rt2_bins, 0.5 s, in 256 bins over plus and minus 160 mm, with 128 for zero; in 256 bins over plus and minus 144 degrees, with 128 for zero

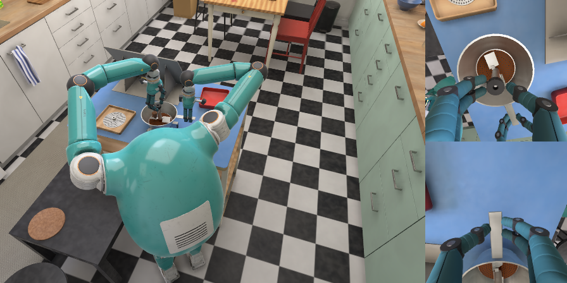R 331 -251 86, 1 1 -100, -82 58 0, 16, tips 0 -17 144, 12 16 146, -12 16 146. L 423 -126 144, -1 -1 -100, 51 -86 0, 33, tips 0 26 145, 12 -25 147, -12 -24 147. Base. Camera -565 132 1031, 56 -33 -76, -47 -88 3

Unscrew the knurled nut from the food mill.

0 128 128 128 128 128 128 253 128 128 128 128 128 128 128 128 128 126 128 129 128 128 71 189 128 128 128 128 128 128 128 128 128 128 128 128
